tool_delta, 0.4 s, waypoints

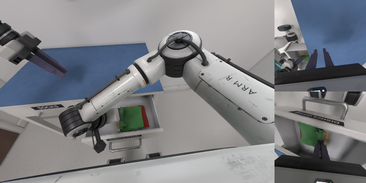R -92 461 197, 25 88 41, -94 32 -12, 3. L -351 290 342, 42 91 8, -20 0 98, 25. Base. Head -7 52. Camera 1149, 0 78 62, 100 0 0

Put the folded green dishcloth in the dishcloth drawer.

R500500500500500500515 L500500500 B500500500
